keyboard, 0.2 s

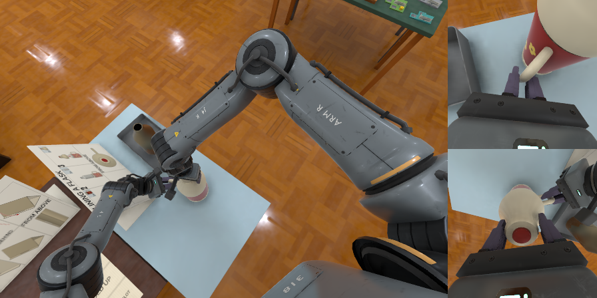R -129 755 181, -1 100 0, -99 -1 15, 66. L -222 911 197, 58 77 26, 41 0 -91, 17. Base. Camera 987, 0 93 36, 100 0 0

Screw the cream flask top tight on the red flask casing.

R> a1 q24 L> x17
